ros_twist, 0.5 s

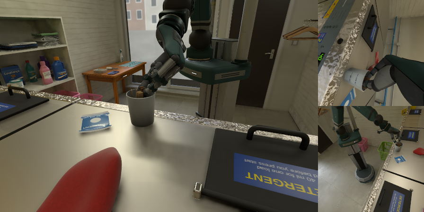R 523 464 1370, 72 -1 -69, -4 100 -5, 3, tips 16 33 125, 16 59 126, 7 44 67. Camera 637 801 1489, -35 -84 -42, -92 40 -2

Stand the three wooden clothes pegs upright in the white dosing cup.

twist: {linear: {x: 0.000, y: 0.000, z: 0.000}, angular: {x: 0.00, y: 0.00, z: 0.00}}
gripper: {position: 0.010}
thumb: {thumb_x: -0.002, thumb_y: -0.006, thumb_z: 0.000}
index: {index_x: -0.002, index_y: 0.007, index_z: 0.000}
middle: {middle_x: 0.000, middle_y: 0.000, middle_z: 0.004}
